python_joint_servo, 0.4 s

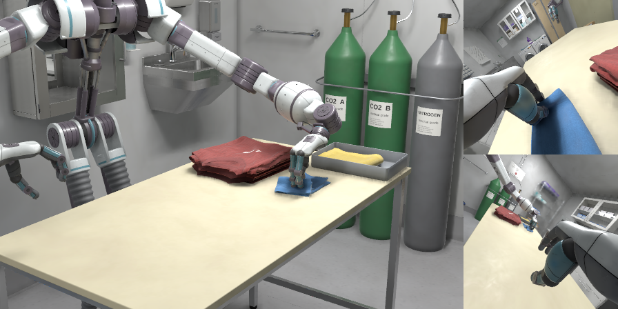R joints 45 77 -42 67 153 -79 -103, 576 -608 184, 18 46 -87, 30 81 50, 60, tips 21 18 153, 30 98 155, 6 98 155. L joints 69 32 -57 54 112 -65 -82, 819 180 39, 4 -28 -96, -17 94 -28, 4, tips 25 -42 154, 30 -67 156, 6 -65 154. Torso joints 530. Base. Camera 2035 -1505 764, -64 71 -29, 74 67 0
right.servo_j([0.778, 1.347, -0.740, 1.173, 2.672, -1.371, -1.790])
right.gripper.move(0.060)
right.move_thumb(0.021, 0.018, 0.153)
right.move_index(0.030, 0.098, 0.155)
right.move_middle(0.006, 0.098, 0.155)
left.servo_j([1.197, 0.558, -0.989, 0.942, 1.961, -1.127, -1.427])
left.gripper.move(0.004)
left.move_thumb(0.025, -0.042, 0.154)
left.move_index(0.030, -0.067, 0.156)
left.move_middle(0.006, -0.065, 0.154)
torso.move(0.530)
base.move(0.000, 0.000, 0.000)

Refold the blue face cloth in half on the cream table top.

right.move_middle(0.006, 0.098, 0.154)
left.servo_j([1.280, 0.549, -1.122, 0.990, 1.783, -1.114, -1.246])
left.gripper.move(0.000)
left.move_thumb(0.023, -0.061, 0.147)
left.move_index(0.029, -0.052, 0.150)
left.move_middle(0.007, -0.061, 0.152)
